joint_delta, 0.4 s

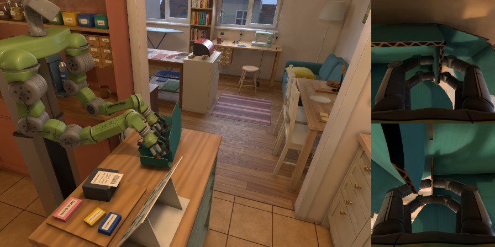R joints -17 -8 55 66 15 -87 -49, 642 -70 52, 66 2 -75, -2 100 1, 0, tips 18 -8 130, 18 6 130, -18 5 129, -18 -5 129. L joints -11 -25 59 80 15 -88 -54, 583 149 42, 66 7 -75, -3 100 6, 0, tips 19 9 129, 18 -6 129, -18 -5 129, -18 5 129. Torso joints 723. Base. Camera 883 -1007 808, -13 85 -51, 98 17 3

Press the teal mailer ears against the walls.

R499502487491495511495500t500517486i500475479m500476482r500524481 L499500477503472546487500t500484489i500525481m500524479r500476481 T499 B500500500
